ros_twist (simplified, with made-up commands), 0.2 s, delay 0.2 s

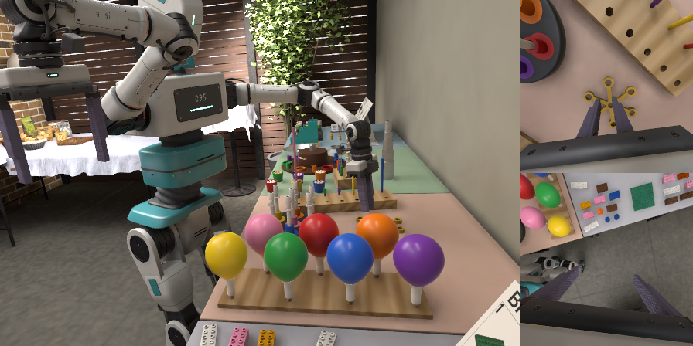R 311 -520 409, 0 0 -100, 0 -100 0, 128. L 577 284 66, 12 -2 -99, 15 99 0, 26. Base. Camera 946 -825 550, -56 78 -29, 82 56 -8

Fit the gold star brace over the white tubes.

right_twist: {linear: {x: 0.000, y: 0.000, z: 0.000}, angular: {x: 0.00, y: 0.00, z: 0.00}}
right_gripper: {position: 0.128}
left_twist: {linear: {x: 0.001, y: 0.002, z: -0.030}, angular: {x: 0.00, y: 0.00, z: 0.00}}
left_gripper: {position: 0.026}
cmd_vel: {linear: {x: 0.000, y: 0.000}, angular: {z: 0.00}}
